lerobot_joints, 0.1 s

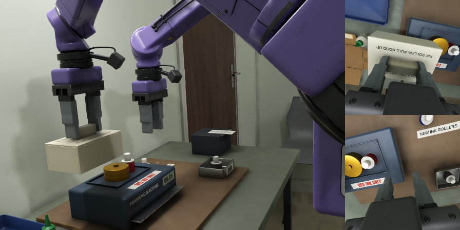R joints 143 -3 11 85 13 -67 32, 563 -161 979, 1 0 -100, 0 -100 0, 39. L joints 136 1 32 71 0 -84 58, 572 73 1024, 0 0 -100, 3 -100 0, 55. Torso joints 712. Base. Camera 77 563 1154, 50 -85 -17, -87 -49 -7
{"right_j1.pos": 142.7, "right_j2.pos": -2.9, "right_j3.pos": 10.8, "right_j4.pos": 84.9, "right_j5.pos": 13.4, "right_j6.pos": -67.4, "right_j7.pos": 31.6, "right_grip.pos": 42, "left_j1.pos": 135.6, "left_j2.pos": 0.9, "left_j3.pos": 32.2, "left_j4.pos": 71.4, "left_j5.pos": 0.5, "left_j6.pos": -84.3, "left_j7.pos": 58.0, "left_grip.pos": 58, "t1.pos": 712.0, "forward.pos": 0.0, "left.pos": 0.0, "turn_left.pos": 0.0}

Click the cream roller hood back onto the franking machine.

{"right_j1.pos": 149.3, "right_j2.pos": 4.2, "right_j3.pos": 5.7, "right_j4.pos": 94.1, "right_j5.pos": 9.7, "right_j6.pos": -65.2, "right_j7.pos": 25.1, "right_grip.pos": 42, "left_j1.pos": 128.6, "left_j2.pos": -10.0, "left_j3.pos": 34.5, "left_j4.pos": 55.7, "left_j5.pos": 5.8, "left_j6.pos": -90.8, "left_j7.pos": 63.6, "left_grip.pos": 48, "t1.pos": 712.1, "forward.pos": -0.1, "left.pos": 0.0, "turn_left.pos": 0.0}
